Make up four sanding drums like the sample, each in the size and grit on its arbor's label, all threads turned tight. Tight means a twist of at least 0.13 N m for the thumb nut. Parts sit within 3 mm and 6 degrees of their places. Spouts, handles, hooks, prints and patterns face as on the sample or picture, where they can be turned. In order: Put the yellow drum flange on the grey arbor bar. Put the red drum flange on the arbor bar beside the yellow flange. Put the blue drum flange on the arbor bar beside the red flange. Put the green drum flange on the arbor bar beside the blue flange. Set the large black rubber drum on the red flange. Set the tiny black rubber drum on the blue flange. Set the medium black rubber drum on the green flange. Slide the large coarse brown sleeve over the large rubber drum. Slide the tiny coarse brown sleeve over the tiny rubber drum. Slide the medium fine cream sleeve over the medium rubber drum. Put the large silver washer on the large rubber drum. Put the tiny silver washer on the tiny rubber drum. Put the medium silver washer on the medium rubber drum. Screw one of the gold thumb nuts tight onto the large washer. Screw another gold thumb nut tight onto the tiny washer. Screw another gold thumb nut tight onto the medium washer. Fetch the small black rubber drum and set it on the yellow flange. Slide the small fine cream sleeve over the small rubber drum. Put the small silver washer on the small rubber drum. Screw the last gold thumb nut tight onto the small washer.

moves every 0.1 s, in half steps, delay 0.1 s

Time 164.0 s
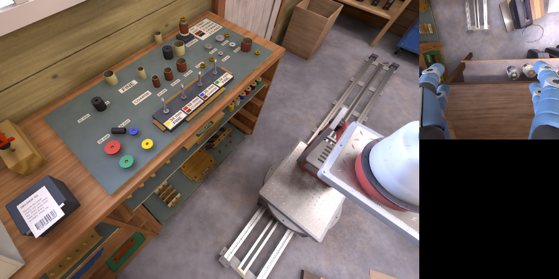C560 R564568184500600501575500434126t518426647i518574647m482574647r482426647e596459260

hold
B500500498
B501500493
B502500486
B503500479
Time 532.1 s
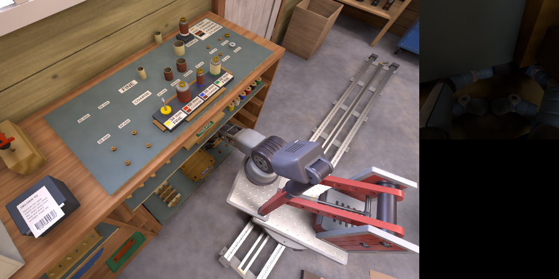C560 R429852477452587509437472428039t519500634i518555646m482511608r482489608e508742412

R501498498497498500500
R501498496493498503500
R500496493493500503500t499499504e507504505
R500496493493500503500e500490507
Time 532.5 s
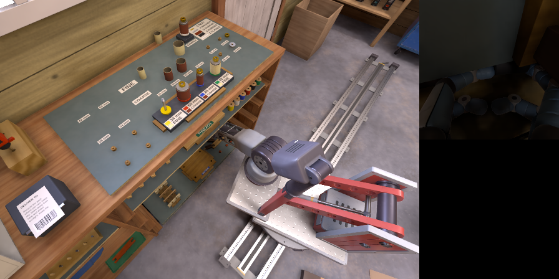C560 R429852477451587507437470428039t519501633i518556646m482511608r482489608e509745412

R501492498493500507500t498500502e505492511
R504494501492500511500t499504497e510500510
R503490502491502513500t500506496
R502490501490504515500t501507495
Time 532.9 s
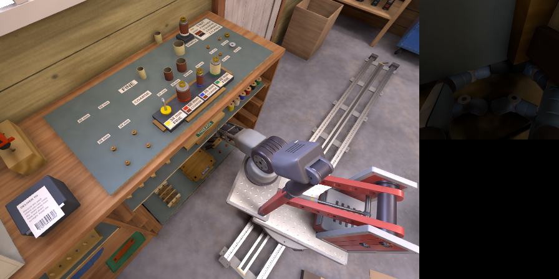C560 R429850476446584502439463430041t517496638i518553646m482511608r482489608e510743414

R502488501490502515500
R503488500491502513500
R504488501492502511500
R502488501490502510500
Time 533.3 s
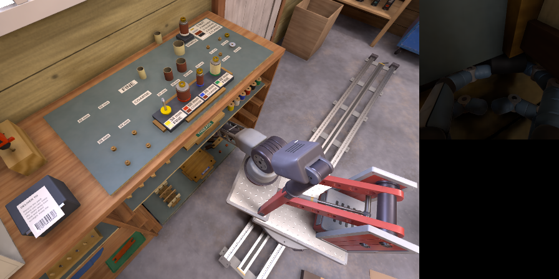C560 R429848476438579498442452434040t518497636i518553646m482511608r482489608e512743416

R503492500491500509500
R506490499493500510500e509498511
R504488501495500511500
R504488501495500511500
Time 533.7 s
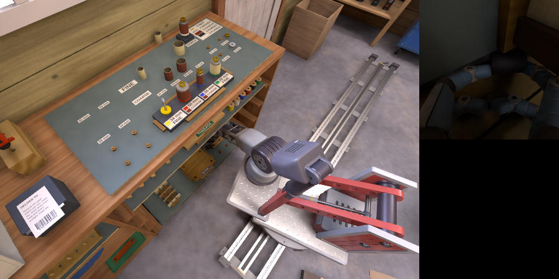C560 R429846476433574494445444438040t518497636i518553646m482511608r482489608e515744417

R504490501494500508500
R503488502494500508500
hold
R502496501
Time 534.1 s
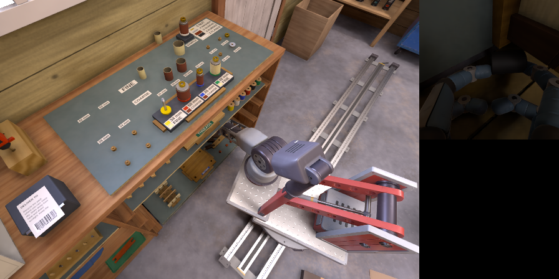C560 R430843476427568491449438440040t518497636i518553646m482511608r482489608e517744418

hold
hold
hold
hold
hold
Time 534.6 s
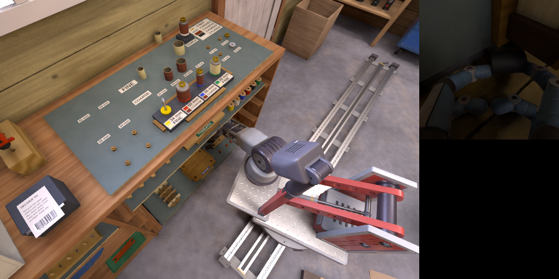C560 R430843476427568491449438440040t518497636i518553646m482511608r482489608e517743418

R497496500
hold
hold
hold
R503494502499500504500
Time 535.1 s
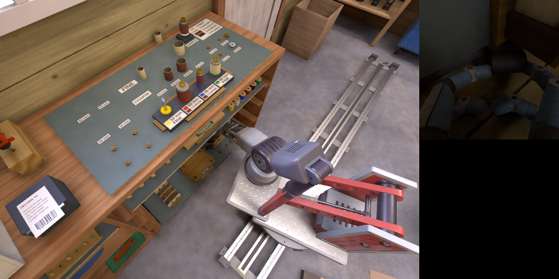C560 R430842476427568491449438440040t518497636i518553646m482511608r482489608e516743419

R507488505499500509500
R509480509495500514500
R510474510493500517500
R512468511491502520500
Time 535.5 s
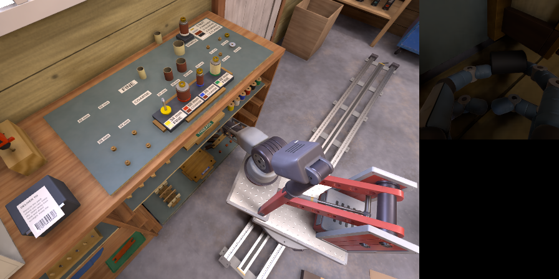C560 R431839477422562490454433441040t518497636i518553646m482511608r482489608e518741420

R512464511485504521500
R511462505481502521500
R510460500481500521500
R506456495482498519500
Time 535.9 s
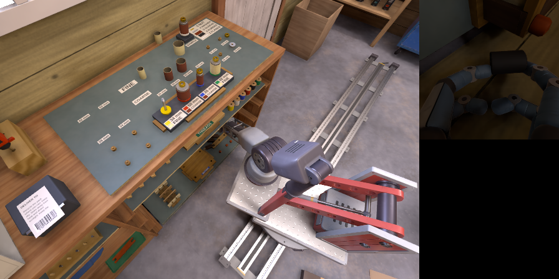C560 R433831479414549485464421450040t518497636i518553646m482511608r482489608e523744421

R502454487480496518500
R498452479480494518500
R496454475480490515500
R492454470481488513500
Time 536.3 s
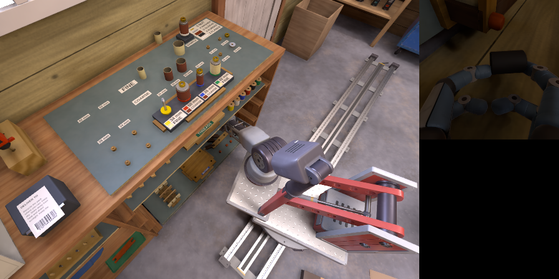C560 R433821476409534477476411461040t518497636i518553646m482511608r482489608e524742424

R491460464479488512500
R488456465479488512500
R490468459479488509500
R487464459480486508500
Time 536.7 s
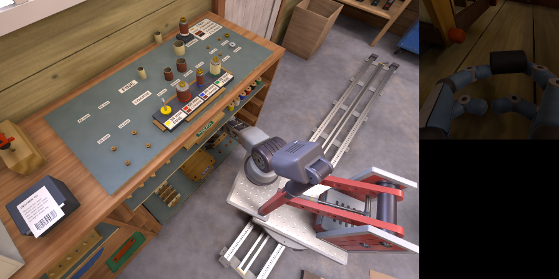C560 R431812468409522464487405473040t518498636i518553646m482511608r482489608e524743423

R486466458479486505500
R485470455479486505500
R484468457479486505500
R488474458482486502500
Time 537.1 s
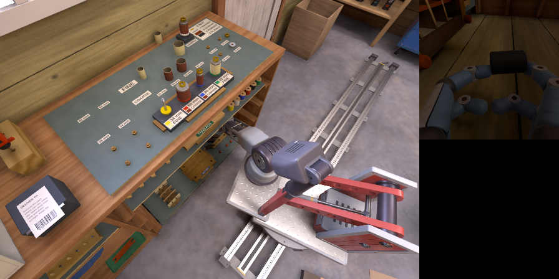C560 R428805459413513453493401487040t518498636i518553646m482511608r482489608e521743422

R489476463483488500500
R492480470487490501500
R496488478490492500500
R498490486494494501500
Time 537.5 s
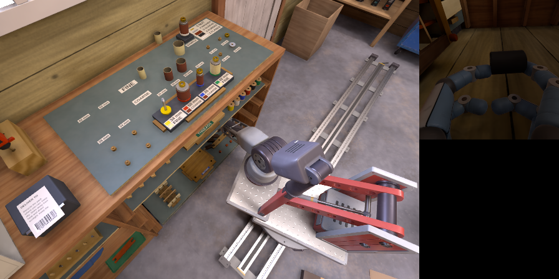C560 R426800452417507445494400497040t518498636i518553646m482511608r482489608e518741421

R499496492497496500500
R500498497497498500500
Re500500500
Re497490505
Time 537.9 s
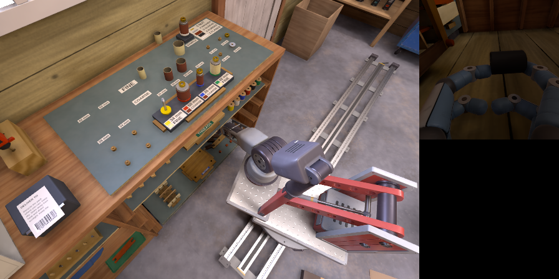C560 R425799450418505443494400500040t518498636i518553646m482511608r482489608e519744419

R500500500e494484508
Re495484507
Re495484507
hold
B499498504
B498493512
B496487521
B494481530
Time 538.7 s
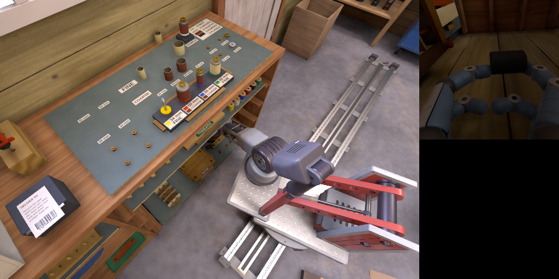C560 R424799448419505442494400500040t518498636i518553646m482511608r482489608e518745418

B492476538
B490472546
B487467553
B484462560
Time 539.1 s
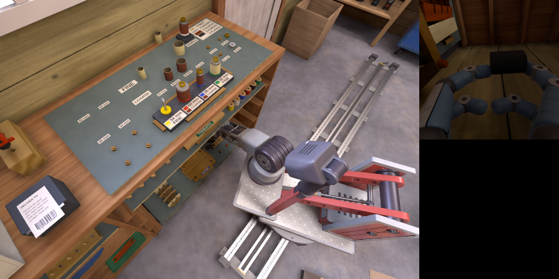C560 R418799433425505434494400499040t518498636i518553646m482511608r482489608e514745413

B480458566
B476456571
B472454575
B467452579
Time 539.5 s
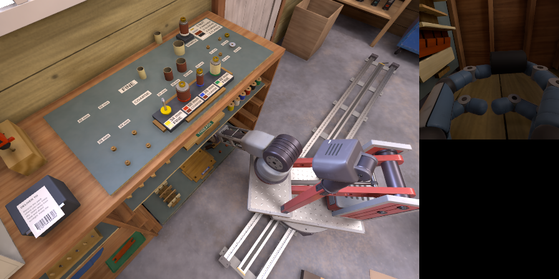C560 R413799404439505421494400498040t518498636i518553646m482511608r482489608e512745402

B463452582
B459452583
B456455584
B453458584
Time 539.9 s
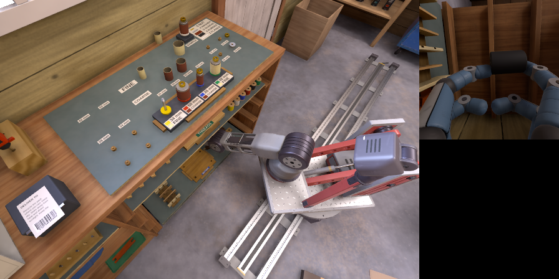C560 R420799365460505408495400497040t518498636i518553646m482511608r482489608e517745387

B452462583
B450466581
B451470578
B452474575
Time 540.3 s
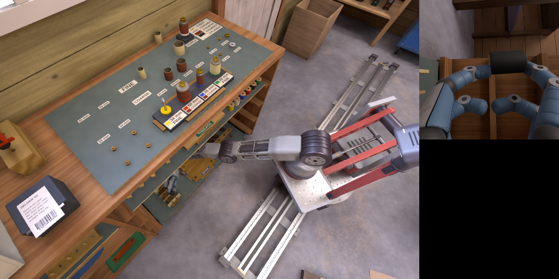C560 R443799325484505401496400496040t518498636i518553646m482511608r482489608e531745369

B455480570
B458484564
B463487558
B467490551
